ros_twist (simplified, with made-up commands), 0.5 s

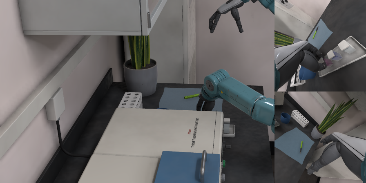R 515 -127 284, 0 0 -100, 100 0 0, 96, tips 15 -12 123, 21 106 124, 4 106 125. L 591 219 55, 25 6 -97, -22 98 1, 18, tips 15 -29 124, 21 -61 125, 4 -62 125. Camera 489 1709 872, 20 -88 -42, -98 -19 -6

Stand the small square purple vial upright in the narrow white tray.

right_twist: {linear: {x: 0.000, y: 0.000, z: 0.000}, angular: {x: 0.00, y: 0.00, z: 0.00}}
right_gripper: {position: 0.096}
right_thumb: {thumb_x: 0.000, thumb_y: 0.000, thumb_z: 0.000}
right_index: {index_x: 0.000, index_y: 0.000, index_z: 0.000}
right_middle: {middle_x: 0.000, middle_y: 0.000, middle_z: 0.000}
left_twist: {linear: {x: 0.000, y: 0.000, z: -0.014}, angular: {x: 0.00, y: 0.00, z: 0.00}}
left_gripper: {position: 0.021}
left_thumb: {thumb_x: -0.002, thumb_y: 0.029, thumb_z: 0.006}
left_index: {index_x: 0.001, index_y: -0.020, index_z: 0.004}
left_middle: {middle_x: 0.000, middle_y: -0.012, middle_z: 0.002}
